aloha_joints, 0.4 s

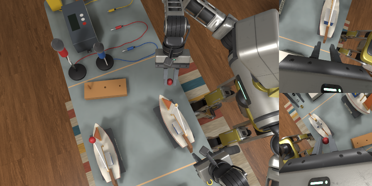R joints 115 46 -72 110 -60 86 -1, 368 -86 270, 15 47 -87, 96 -28 2, 21. L joints 59 61 -26 131 -71 97 -8, 324 176 157, 12 -49 -87, -97 -23 -1, 30. Torso joints 319. Base. Camera 513 203 1034, -4 -34 -94, -97 25 -5
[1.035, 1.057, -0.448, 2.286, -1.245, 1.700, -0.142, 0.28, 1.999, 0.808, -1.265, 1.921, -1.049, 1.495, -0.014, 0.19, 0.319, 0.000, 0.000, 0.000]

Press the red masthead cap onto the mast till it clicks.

[1.044, 1.052, -0.449, 2.283, -1.242, 1.705, -0.137, 0.28, 2.071, 0.560, -1.318, 1.822, -1.101, 1.425, 0.166, 0.00, 0.318, 0.000, 0.000, 0.000]
